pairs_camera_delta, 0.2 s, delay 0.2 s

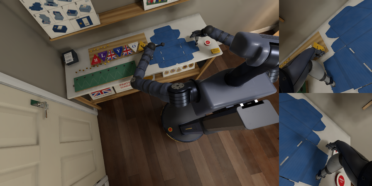R 511 -489 1176, 12 39 91, -24 -88 41, 96, tips 15 -12 123, 21 106 124, 4 106 125, -13 107 122, -28 104 102. L 102 -372 1180, 13 39 91, 25 88 -41, 96, tips 15 12 123, 21 -106 124, 4 -106 125, -13 -107 122, -28 -104 102. Base. Camera 1806, -10 -31 -94

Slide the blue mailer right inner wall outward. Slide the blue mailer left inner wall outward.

R: position x=+7 y=+27 z=+23 rotation rx=-0.1 ry=+0.0 rz=+0.0 thumb thumb_x=+0 thumb_y=+0 thumb_z=+0 index index_x=+0 index_y=+0 index_z=+0 ring ring_x=+0 ring_y=+0 ring_z=+0 | L: position x=+8 y=+27 z=+23 rotation rx=+0.0 ry=+0.0 rz=+0.0 thumb thumb_x=+0 thumb_y=+0 thumb_z=+0 middle middle_x=+0 middle_y=+0 middle_z=+0 little little_x=+0 little_y=+0 little_z=+0 | base forward=+0 left=+0 turn_left=+0.0
